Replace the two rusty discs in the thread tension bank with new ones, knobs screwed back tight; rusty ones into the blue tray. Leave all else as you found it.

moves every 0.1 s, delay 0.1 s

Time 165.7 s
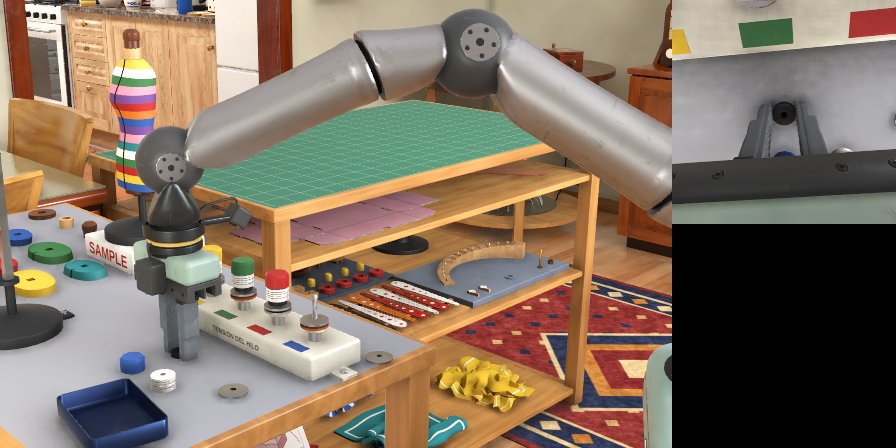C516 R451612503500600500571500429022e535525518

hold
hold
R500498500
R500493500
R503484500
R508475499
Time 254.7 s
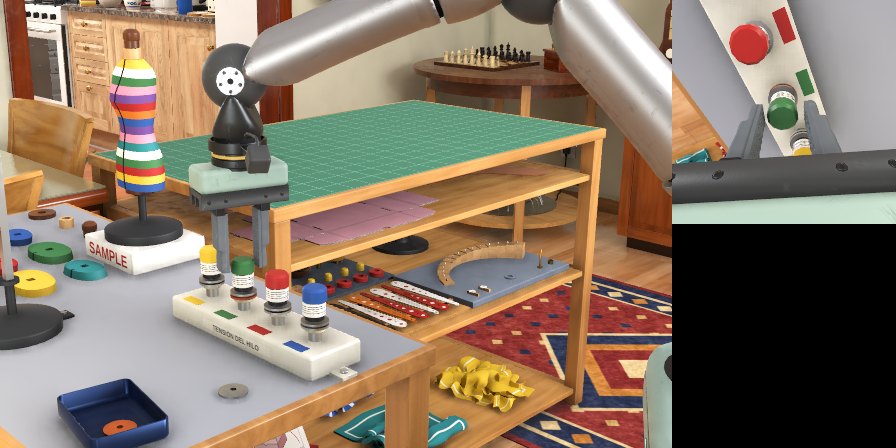C516 R467591521500600500407500464037e553505517

R500500499500554500500
R500500500500554500500
R500500500500554500500
R500500500500554500500
R500500500500554500500
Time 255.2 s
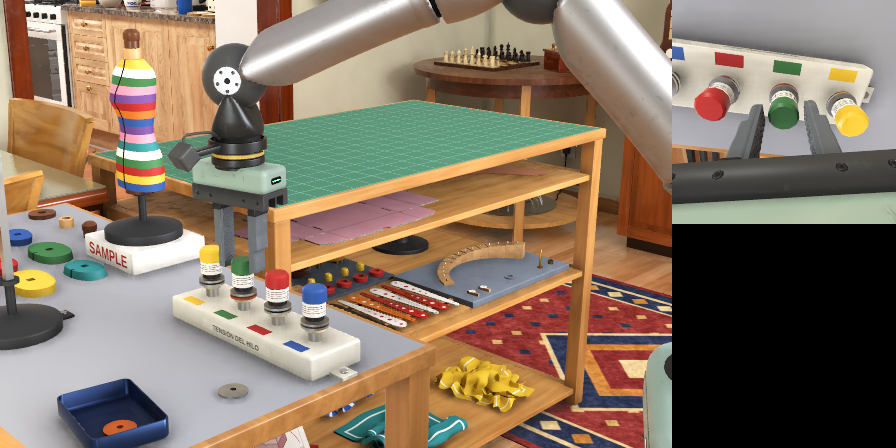C516 R467591521500600500422500562037e552504510

R500500500500554500500
R500500500500554500500
R500500500501542500500e499500493
R500500500501520500500
hold
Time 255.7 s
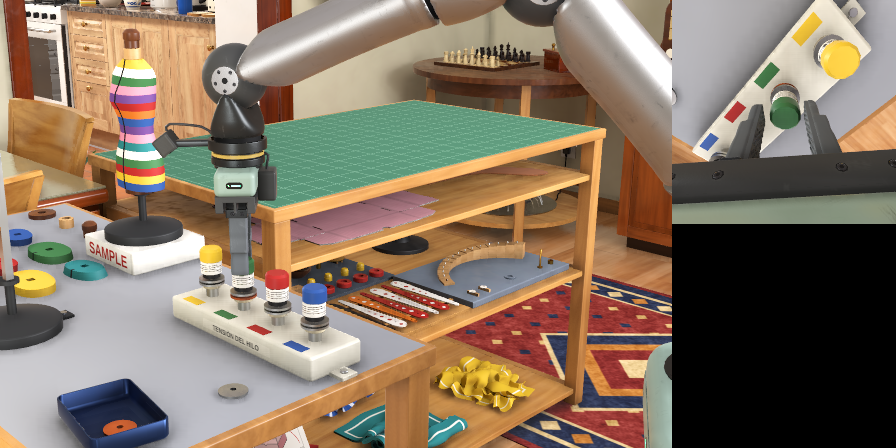C516 R467591521500600500500500600037e551504504

hold
R500500500500499500463
hold
hold
hold
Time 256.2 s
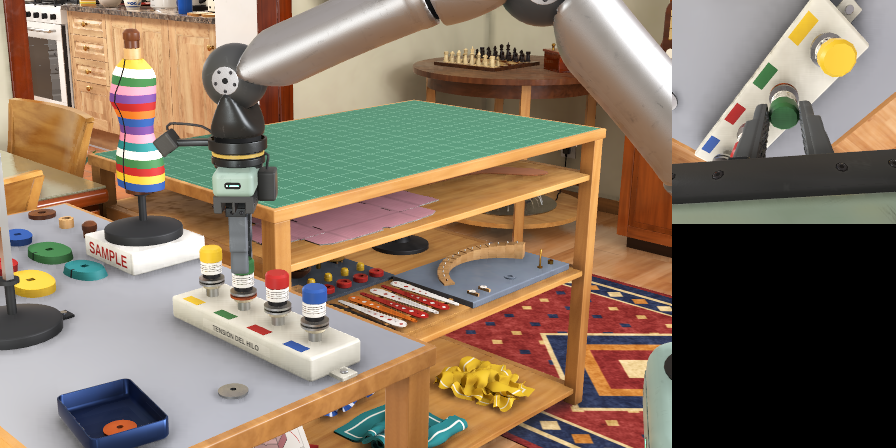C516 R467591522500600500500500600028e552504504

R500500500500488500500
R500500500500465500500
R500500500500450500500
R500500500500446500500
R500500500500446500500
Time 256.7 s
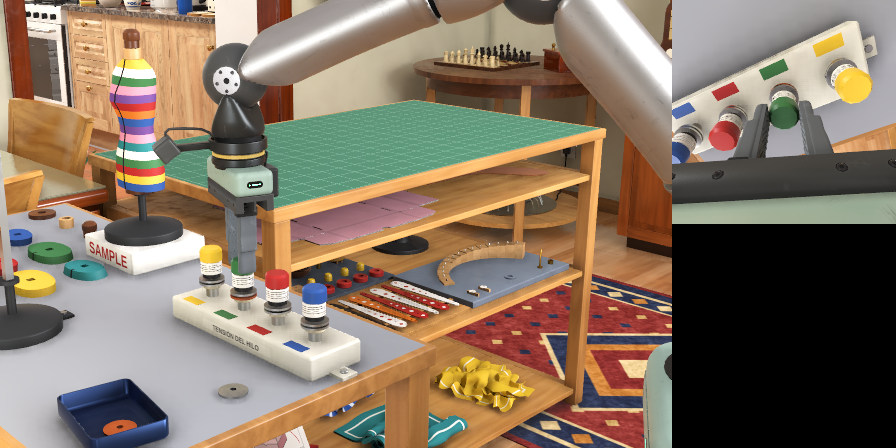C516 R467591521500600500447500585028e552504507

R500500500500446500500
R500500500500446500500
R500500500500446500500
R500500500500446500500
R500501500500446500500e501503516
